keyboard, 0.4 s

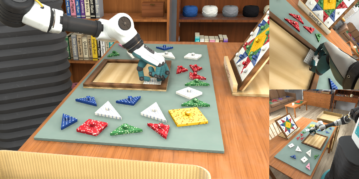R 53 394 983, 0 100 0, 100 0 -9, 10, tips 17 29 107, 18 65 107, 6 43 69, -10 41 60, -21 39 55. Base. Camera 414, -1 39 92, 100 3 0

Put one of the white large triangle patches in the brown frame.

> d25 r28 s24 q2 middle 0 0 3 ring 0 0 3 little -1 -1 3
